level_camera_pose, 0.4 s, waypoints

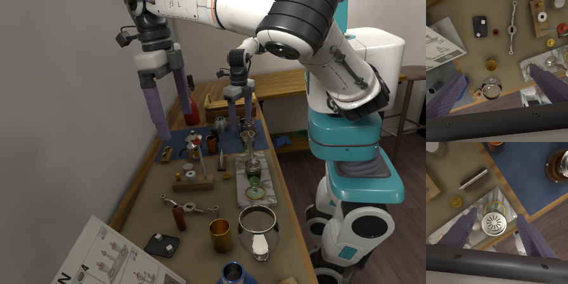R 46 427 922, -6 100 5, 72 0 69, 78. L -126 223 547, 0 100 0, 27 0 96, 128. Base. Camera 1430, -8 47 88, 99 16 0
R512607480494600505572500569078 L469556387500600500527500596128 B500500500

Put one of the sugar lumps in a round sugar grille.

R510607483499600500572500569078 L468556387
